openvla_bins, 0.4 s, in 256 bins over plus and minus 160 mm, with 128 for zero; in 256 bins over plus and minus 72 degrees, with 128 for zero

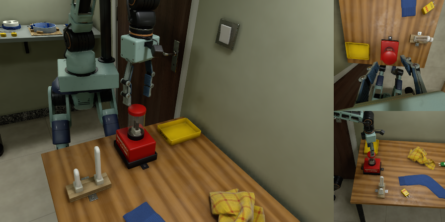R -91 -51 736, -11 84 53, -61 36 -70, 76. Camera 597, 11 -84 -53

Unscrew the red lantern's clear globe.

125 157 145 128 132 131 141
